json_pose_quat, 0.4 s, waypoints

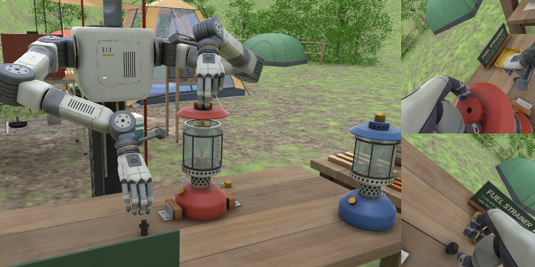R 661 -79 82, 7 0 -100, 100 0 7, 33, tips 15 23 124, 21 70 125, 4 71 125, -13 71 121, -28 72 110. L 590 124 331, 0 0 -100, -92 39 0, 43, tips 15 -17 124, 23 -75 125, 6 -75 125, -10 -42 56, -22 -42 51. Base. Camera 1548 -340 524, -87 42 -26, 43 90 2
{"right": {"position": [0.661, -0.079, 0.082], "rotation": [0.024, 0.707, 0.707, 0.027], "gripper": 0.033, "thumb": [0.015, 0.023, 0.124], "index": [0.021, 0.070, 0.125], "middle": [0.004, 0.071, 0.125], "ring": [-0.013, 0.071, 0.121], "little": [-0.028, 0.072, 0.110]}, "left": {"position": [0.590, 0.124, 0.331], "rotation": [0.001, -0.552, 0.834, 0.000], "gripper": 0.043, "thumb": [0.015, -0.017, 0.124], "index": [0.023, -0.075, 0.125], "middle": [0.006, -0.075, 0.125], "ring": [-0.010, -0.042, 0.056], "little": [-0.022, -0.042, 0.051]}, "base": [0.000, 0.000, 0.000]}

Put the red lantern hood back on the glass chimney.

{"right": {"little": [-0.028, 0.073, 0.109]}, "left": {"position": [0.588, 0.125, 0.327], "gripper": 0.028, "thumb": [0.017, -0.039, 0.119], "index": [0.023, -0.065, 0.123], "middle": [0.006, -0.064, 0.122], "ring": [-0.011, -0.041, 0.057]}}
